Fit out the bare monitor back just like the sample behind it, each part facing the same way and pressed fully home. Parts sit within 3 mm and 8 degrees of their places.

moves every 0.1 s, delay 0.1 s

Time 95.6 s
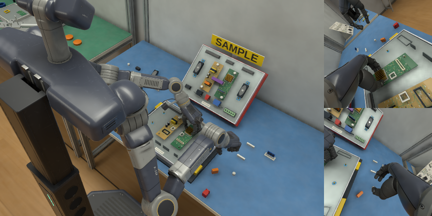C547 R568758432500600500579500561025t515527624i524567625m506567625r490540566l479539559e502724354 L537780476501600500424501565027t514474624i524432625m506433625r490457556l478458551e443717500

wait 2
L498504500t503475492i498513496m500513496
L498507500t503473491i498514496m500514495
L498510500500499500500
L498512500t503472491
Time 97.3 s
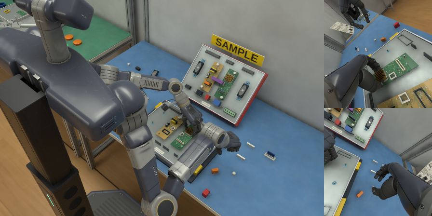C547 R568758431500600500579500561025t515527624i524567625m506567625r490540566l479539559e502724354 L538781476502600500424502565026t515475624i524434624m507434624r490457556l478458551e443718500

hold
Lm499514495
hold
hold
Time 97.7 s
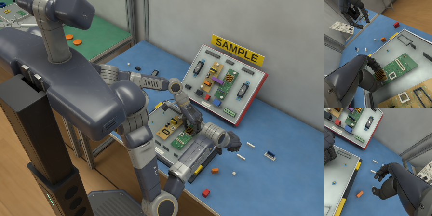C547 R568758431500600500579500561025t515527624i524567625m506567625r490540566l479539559e502724354 L537781476502600500424501565026t515475624i524434625m507434625r490457556l478458551e442718500

hold
Lt501485497i499506499m499507498
Lt500499500i500500501m500501500
Lt500501500i500499500m500499500
Lt500502500i500497500m500497500
Lt500503500i500496500m500496500
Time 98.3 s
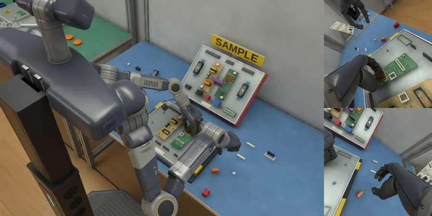C547 R568758432500600500579500561025t515527624i524567625m506567625r490540566l479539559e502724354 L537781476502600500424501565029t514477625i523433625m506433625r490457556l478458551e442718500

Lt500505500i500494500m500494500r500501502l500501501
Lt500503500i500496500r500502506l501503503
Lr500501505l500502504
Lr500501503l501501506
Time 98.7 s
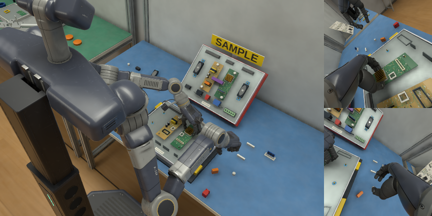C547 R568758432500600500579500561025t515527624i524567625m506567625r490540566l479539559e502724354 L537781476501600500424501565039t514481625i523427625m507427625r490459558l478459552e442718500

Lt501499500r500500502l501500505
Lr500500502
Lr500500502l500500502
Lr500500502
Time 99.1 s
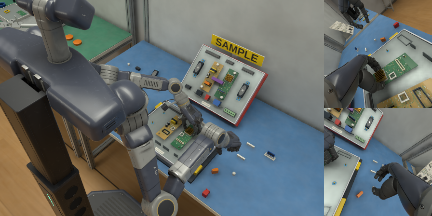C547 R568758432500600500579500561025t515527624i524567625m506567625r490540566l479539559e502724354 L537781476501600500424501565039t515480625i523427625m507426625r490459563l479460558e442718500

Lr500500502
Lr500500502l500501501
L499496500r500500502
L498490500
L496482503t500501500i500499500
L491475509
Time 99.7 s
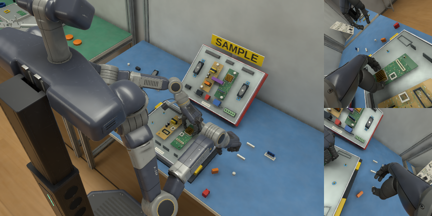C547 R568758432500600500579500561025t515527624i524567625m506567625r490540566l479539559e502724354 L537779476502600500424501565039t515480625i523427625m507426625r490459566l478461560e442718501

L483476519500499500500e484500519
L473485530
L467493538500498500500
L466498540500498501500
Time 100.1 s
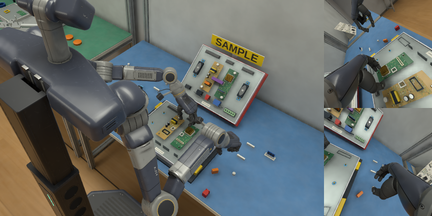C547 R568758431500600501579500561025t515527624i524567625m506567625r490540566l479539559e502724354 L530770484502600500423501564040t515481625i523426625m507426625r490459566l478461560e434719508

L466500539499498501500
L466500539500498501500e470506510
L466500539500498501500e471504510
L466500539500498501500
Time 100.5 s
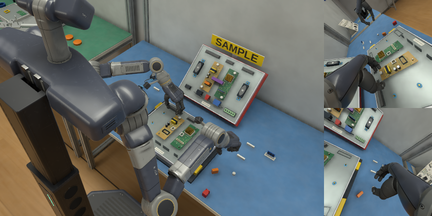C547 R568758432500600500579500561025t515527624i524567625m506567625r490540566l479539559e502724354 L515769502502600500421501561040t515481625i523426625m507426625r490459566l478461560e419723512

L466500540500498501500
L466499540500498500500
L466499539500498500500
L466500539500498501500
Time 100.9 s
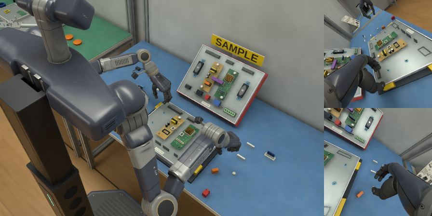C547 R568758432500600500579500561025t515527624i524567625m506567625r490540566l479539559e502724354 L500770519501600500419501558040t515481625i523426625m507426625r490459566l478461560e407726514

L466500540500498501500e482495507
L467499540501498501500e483493509
L466501539501498501500
L467503538500498500500
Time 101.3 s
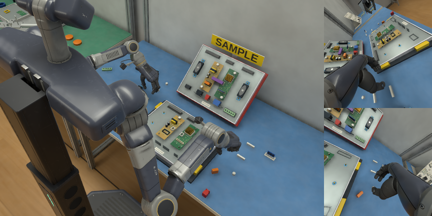C547 R568758432500600500579500561025t515527624i524567625m506567625r490540566l479539559e502724354 L485770537501600500417500556040t515481625i523426625m507426625r490459566l478461560e399724516

L469509536500498500500
L473519531500498501500
L480524523
L488525513
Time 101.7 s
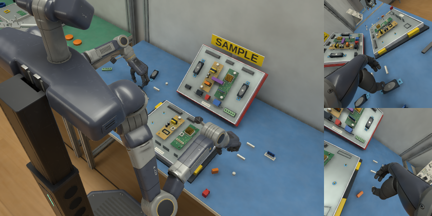C547 R568757432500600500579500561025t515527624i524567625m506567625r490540566l479539559e502724354 L471774552500600500415501553040t515481625i523426625m507426625r490459566l478461560e395723518

L494521506501499500500
L498514502
L499507500
hold
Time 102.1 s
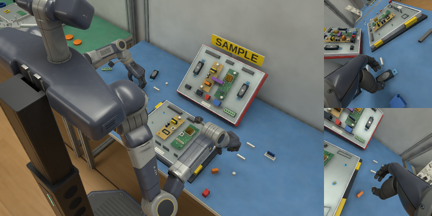C547 R568758432500600500579500561025t515527624i524567625m506567625r490540566l479539559e502724354 L468784556500600500415500552040t515481625i523426625m507426625r490459566l478461560e396723518

hold
hold
L499502499
L499506499
L499510499
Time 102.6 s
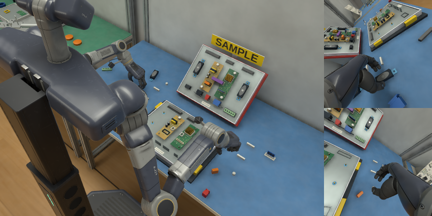C547 R568758432500600500579500561025t515527624i524567625m506567625r490540566l479539559e502724354 L468785556500600500414500552040t515481625i523426625m507426625r490459566l478461560e396723518

L500512499
L500511499
L499508500
hold
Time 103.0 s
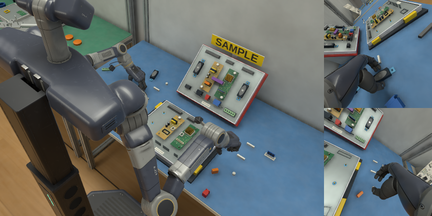C547 R568758432500600500579500561025t515527624i524567625m506567625r490540566l479539559e502724354 L468790556500600500414500552040t515481625i523426625m507426625r490459566l478461560e398724517

L499500499
Lt500495500i500504500m500504500
Lt500494500m500505500
Li500504500m500505500
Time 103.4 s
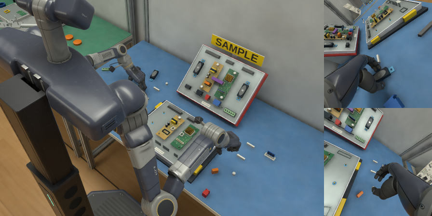C547 R568758432500600500579500561025t515527624i524567625m506567625r490540566l479539559e502724354 L468791556500600500415500552039t515480625i523426625m507427625r490459566l478461560e398724517

Lt500495500i500504500m500505500
Lt500495500i500504500m500505500
Li500504500m500505500
Lt500500499i500504500m499500500
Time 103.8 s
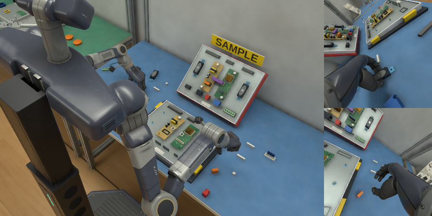C547 R568758432500600500579500561025t515527624i524567625m506567625r490540566l479539559e502724354 L468791556500600500415500552026t515474625i523432625m507433625r490459566l478461560e398724517

Li500502500
Lt501490497i500502499m500504498r500500499l501499499
Lt501481495i499505498m500509497r500500497l501499497
Lt502476493i499509497m500511496
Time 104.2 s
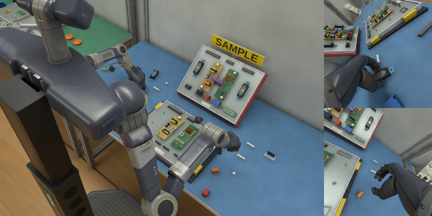C547 R568758432500600500579500561025t515527624i524567625m506567625r490540566l479539559e502724354 L468791556500600500415500552025t515474624i524434625m506433625r490459566l478461560e398724517

Lt502479494i499510497m500511496r500500497l501500497
Lm500512496r500500497l500500498
Ll500500498
Lr500500497l500500498
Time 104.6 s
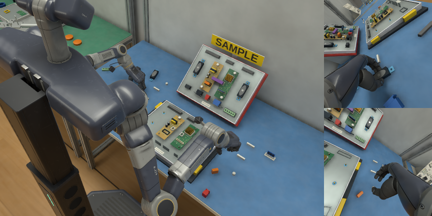C547 R568758432500600500579500561025t515527624i524567625m506567625r490540566l479539559e502724354 L468791556500600500414500552023t516471624i524434625m507434625r490459562l479461556e398724517

hold
L499494499r499500497l500499498
L499486499e495496504
L499474499
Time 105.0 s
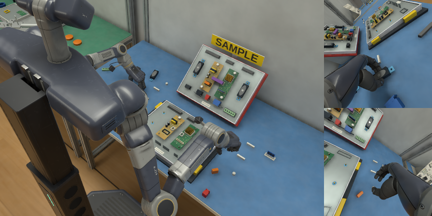C547 R568758432500600500579500561025t515527624i524567625m506567625r490540566l479539559e502724354 L468789556500600500414500552023t516471624i524434625m507434625r490460558l479460553e398724517

L501464496r500499498l500499498
L506460486499501500500
L512462475499502500500
L517474465500503500500r500498499
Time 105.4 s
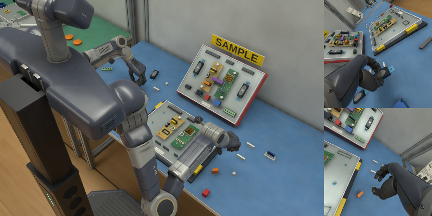C547 R568758432500600500579500561025t515527624i524567625m506567625r490540566l479539559e502724354 L470774552500600500415500553022t516471624i524434625m507434625r490459556l478459551e394723518

L521486458500504500500e502507494
L523494455500504500500e505507493
L523498455500503500500e508508491
L523500454500503500500e510507490
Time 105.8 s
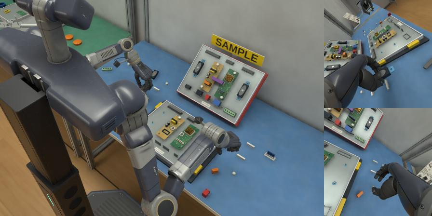C547 R568758432500600500579500561025t515527624i524567625m506567625r490540566l479539559e502724354 L480768534500600500418500557022t516471624i524434625m507434625r490457556l478459551e395726515

L523500454499503499500e511506492
L523500455500503499500
L522502455500504500500
L520506458500503499500
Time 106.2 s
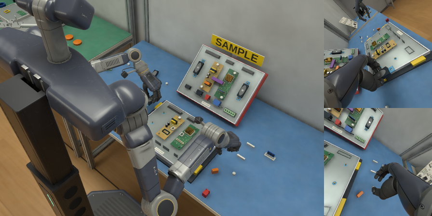C547 R568758432500600500579500561025t515527624i524567625m506567625r490540566l479539559e502724354 L492768514500600501421500561022t516471624i524434625m507434625r490457556l478459551e399729511

L517511464500502499500
L511516477
L504520489500501500500
L500517496
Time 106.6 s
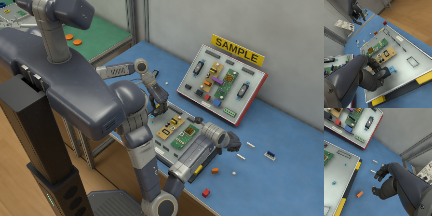C547 R568758431500600500579500561025t515527624i524567625m506567625r490540566l479539559e502724354 L499774501500600501423500563022t516471624i524434625m507434625r490457556l478459551e405731508

L499510500
L499504500
hold
hold
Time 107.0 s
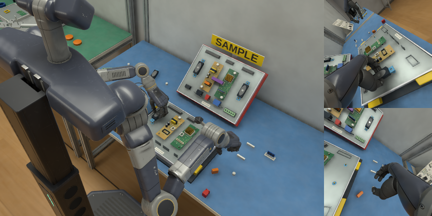C547 R568758432500600500579500561025t515527624i524567625m506567625r490540566l479539559e502724354 L499779501500600500423500564022t516471624i524434625m507434625r490457556l478459551e405732506

hold
L498500500500500499500m499512495
hold
L499501501500501499500
L499502501500501498500
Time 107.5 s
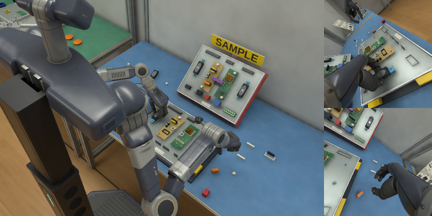C547 R568758432500600500579500561025t515527624i524567625m506567625r490540566l479539559e502724354 L499779501501600500423501564022t516472624i524434625m507434625r490457556l478459551e405732506

hold
L499501500501500499500
L499502500501500499500
L498503500
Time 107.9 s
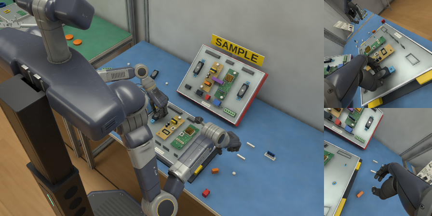C547 R568758432500600500579500561025t515527624i524567625m506567625r490540566l479539559e502724354 L499780501503600501424502565022t516472624i524434625m507434625r490457556l478459551e404732505

L498504500
L499504500
L499504500
L499504500
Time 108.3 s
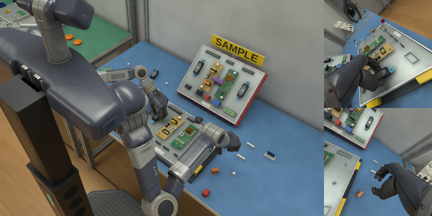C547 R568758432500600500579500561025t515527624i524567625m506567625r490540566l479539559e502724354 L499782501503600501424502565022t516472624i524434625m507434625r490457556l478459551e404733505

L499505500
L499505500
L499503499
hold
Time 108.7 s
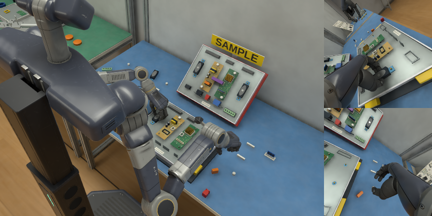C547 R568758431500600500579500561025t515527624i524567625m506567625r490540566l479539559e502724354 L499784501504600501424502565022t516472624i524434625m507434625r490457556l478459551e404733504

hold
L498501500
L498500500t501484496i499507499m499509497
Lt500495499i500502500m500503499
Lt500501500i500499500m500499500
L498500500t500502500i500498500m500498500
Lt500503500i500497500m500497500
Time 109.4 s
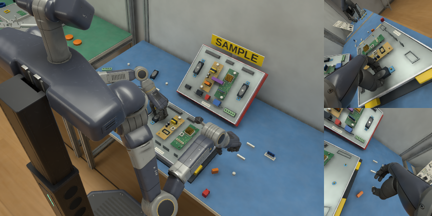C547 R568758432500600500579500561025t515527624i524567625m506567625r490540566l479539559e502724354 L499783501503600501424502565024t516473624i524433625m507433625r490457556l478459551e404733504

L499500499t500503500i500497500m500497500
Lt500503500
Lt500503500i500499500m500498500r500501504l500500502
Li500499500l500501503
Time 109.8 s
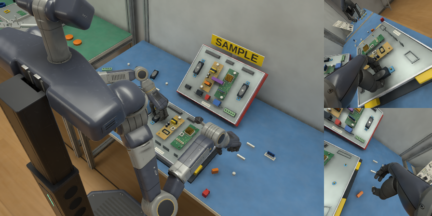C547 R568758432500600500579500561025t515527624i524567625m506567625r490540566l479539559e502724354 L499784501503600501424502565031t516476624i524430625m507430625r490457556l478459551e404733504

Lm500499500r500502507l501502506
hold
Lt499500500r500500504l500500503
Lr500500502l500500502
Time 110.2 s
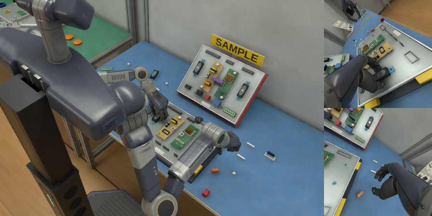C547 R568758432500600500579500561025t515527624i524567625m506567625r490540566l479539559e502724354 L499784501503600501424502565034t516478624i524429625m507429625r490459562l479461556e404733504

Lr500500502l500500502
hold
L499498500
L499493500r500501501
L499485501t500497500i500503500m500503500e500496507
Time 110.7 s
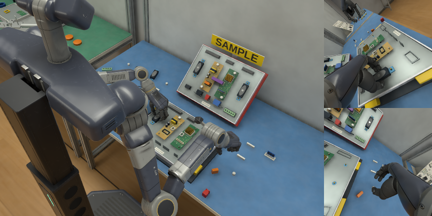C547 R568758432500600500579500561025t515527624i524567625m506567625r490540566l479539559e502724354 L499783501503600501424502565034t515478624i524429625m507429625r490459565l478461559e404733504

L501475507500498500500t501495499i499502500m499503499e501493511
L505469515500495500500t500497500i500502500m500503500e504491513
L510475529499489500500t500495499i499502500m500503499e507489514
L513485543499484500500t501488498i499506499m500506499r500500497l501500498e509488514
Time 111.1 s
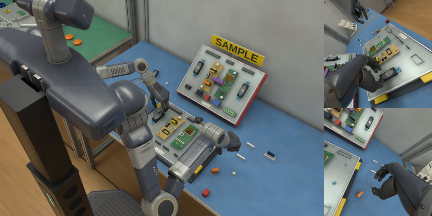C547 R568758432500600500579500561025t515527624i524567625m506567625r490540566l479539559e502724354 L501772506503600501420502560028t515474624i524431625m506432625r490460566l478461559e405730508

L513493549500482500500t500498500i500501500m500501500r500499500l501500500e509489513
L511497549500482499500t500504501m500498501r500500501e508490511
L508499548500482499500i501497501
L504499546500481500500
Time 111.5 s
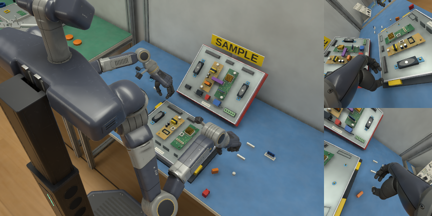C547 R568758432500600500579500561025t515527624i524567625m506567625r490540566l479539559e502724354 L506770528503600501407503536024t515472624i524433625m507433625r490460566l479461559e408726514

L501499545500481500500l500500501
L499499545500481500500
L495500544500482500500
L492499543500482500500
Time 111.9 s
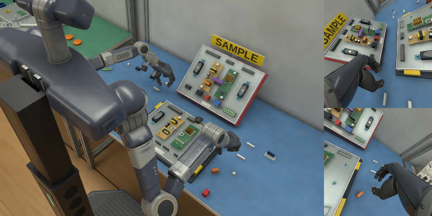C547 R568758432500600500579500561025t515527624i524567625m506567625r490540566l479539559e502724354 L507770548502600501400502508027t515474624i524432626m507432625r490460566l479461560e411722517

L489499542500481500500
L486499541501481500500
L483500540501482500500e495494507
L480499539500482500500
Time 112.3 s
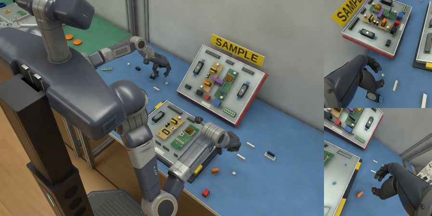C547 R568758432500600500579500561025t515527624i524567625m506567625r490540566l479539559e502724354 L501770567502600501402502479028t515474624i524432626m507432625r490460566l479461560e410720520

L477499539500482500500
L475500538500482500500
L471499537500481500500
L468499535500481500500
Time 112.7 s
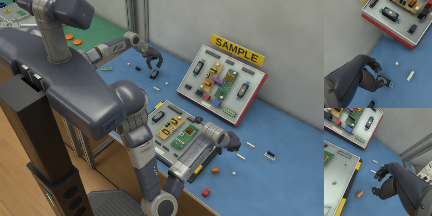C547 R568758432500600500579500561025t515527624i524567625m506567625r490540566l479539559e502724354 L491770584501600501412501453028t515474624i524432626m507432625r490460566l479461560e408718522

L465503534500482501500
L463507533500482501500e492495505
L464514530500484500500e493496504
L468521524500487500500
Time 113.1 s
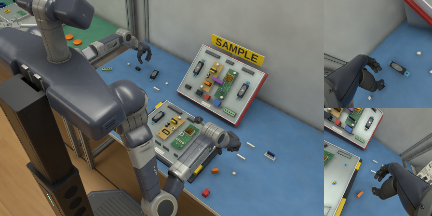C547 R568757432500600500579500561025t515527624i524567625m506567625r490540566l479539559e502724354 L475772599501600500429501430028t515474624i524432626m507432625r490460566l479461560e403716524

L477525515500490501500
L486524508500494501500
L494517503
L498510501
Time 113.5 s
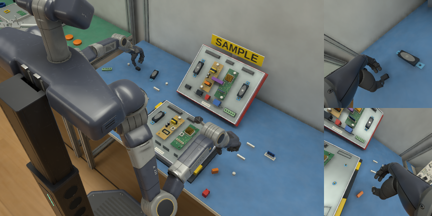C547 R568758432500600500579500561025t515527624i524567625m506567625r490540566l479539559e502724354 L466783605500600499438499422028t515474624i524432626m507432625r490460566l479461560e404716524

L499504499501500500500
L499501499
hold
L500499499
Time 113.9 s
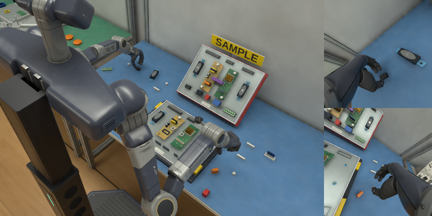C547 R568758432500600500579500561025t515527624i524567625m506567625r490540566l479539559e502724354 L466785605500600500438500421028t515474624i524432626m507432625r490460566l479461560e405716524

hold
hold
hold
L500498498
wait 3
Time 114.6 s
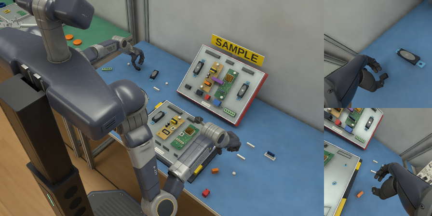C547 R568758432500600500579500561025t515527624i524567625m506567625r490540566l479539559e502724354 L466785605500600500438500422028t515474624i524432626m507432625r490460566l479461560e405716523

L500503500
L500506500
L500509499
L499511499
